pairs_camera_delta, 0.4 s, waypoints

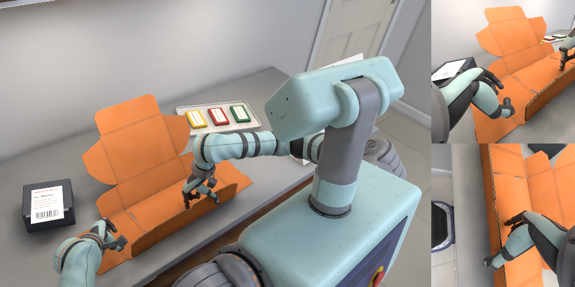R -39 173 1098, 38 76 53, -91 21 36, 56, tips 14 -6 102, 13 88 104, 6 37 62. L -244 237 965, 40 43 81, 50 64 -58, 13, tips 14 -21 90, 14 -58 92, 5 -36 62. Base. Camera 1669, 10 -77 -63

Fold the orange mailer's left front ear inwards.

R: position x=-1 y=+5 z=+4 rotation rx=-0.3 ry=+0.7 rz=-1.0 grip=+4 thumb thumb_x=+0 thumb_y=+1 thumb_z=+0 index index_x=+3 index_y=+14 index_z=-7 middle middle_x=+0 middle_y=+0 middle_z=+0 | L: position x=+42 y=+37 z=-7 rotation rx=+0.8 ry=-3.3 rz=-11.3 thumb thumb_x=+0 thumb_y=+0 thumb_z=+0 index index_x=-1 index_y=+0 index_z=-1 middle middle_x=+0 middle_y=+0 middle_z=+0 | base forward=+0 left=+0 turn_left=+0.0
